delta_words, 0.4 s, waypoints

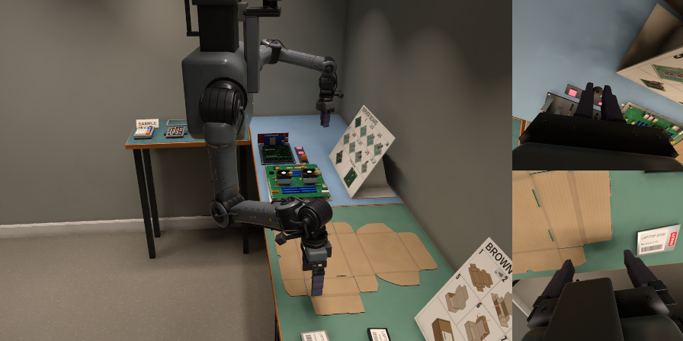R 144 798 929, 0 100 0, 13 0 -99, 94. L 330 744 2004, 1 100 0, 33 0 -95, 18. Base. Camera 897, -1 45 90, 100 1 0

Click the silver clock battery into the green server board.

R left 3 near 1 tipaway 0 L left 3 down 2 near 1 tipaway 0 close 5 B429473461
